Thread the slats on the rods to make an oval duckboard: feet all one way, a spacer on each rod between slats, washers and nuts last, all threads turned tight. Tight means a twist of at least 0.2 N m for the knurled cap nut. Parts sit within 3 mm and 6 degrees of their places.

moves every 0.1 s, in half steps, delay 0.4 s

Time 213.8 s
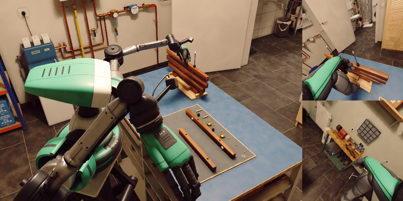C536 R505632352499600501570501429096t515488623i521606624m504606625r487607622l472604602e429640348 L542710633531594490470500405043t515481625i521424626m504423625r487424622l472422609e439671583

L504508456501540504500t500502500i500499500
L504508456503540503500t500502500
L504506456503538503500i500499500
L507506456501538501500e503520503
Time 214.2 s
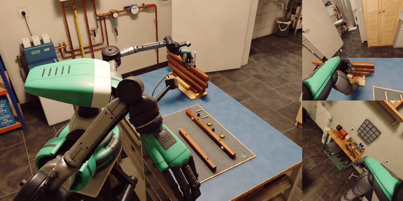C536 R505632352499600501570501429096t515488623i521606624m504606625r487607622l472604602e429640348 L543712624526595483444501417034t515477624i521428625m505427625r487427622l472425609e436672583

L507506456501540501500e507524504
L505506455501540501500
L505506455503540503500
L505508455503540503500
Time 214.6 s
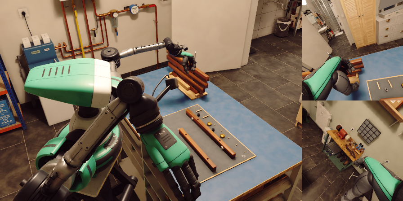C536 R505632352499600501570501429096t515488623i521606624m504606625r487607622l472604602e429640348 L544713614518596479423501436036t515478624i521427625m505427625r487427622l472425609e436675583

L505508455503540500500
L505506455503540500500
L505506455503540500500
L505506455504538501500
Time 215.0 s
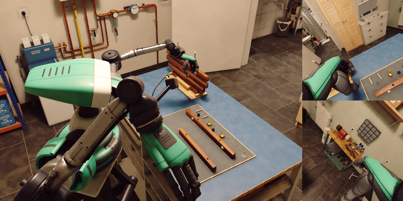C536 R505632352499600501570501429096t515488623i521606624m504606625r487607622l472604602e429640348 L545715605510597476408500461036t515478624i521427625m505427625r487427622l472425609e438679584

L505508455504538501500
L505508455503540500500
L505508455503540500500
L505506455503540500500
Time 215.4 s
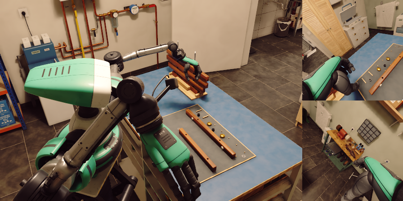C536 R505632352499600501570501429096t515488623i521606624m504606625r487607622l472604602e429640348 L546717595503597477401501489036t515478624i521427625m505427625r487427622l472425609e440681584

L505506455503540500500
L505506455503538500500
L504508453503538500500
L504508456501536499500
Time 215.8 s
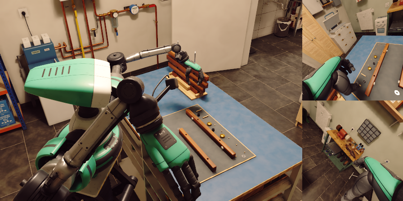C536 R505632352499600501570501429096t515488623i521606624m504606625r487607622l472604602e429640348 L547719586497598479401500517036t515478624i521427625m505427625r487427622l472425609e445682585

L503504472500524500500
L501500490500510500500
hold
L499500501
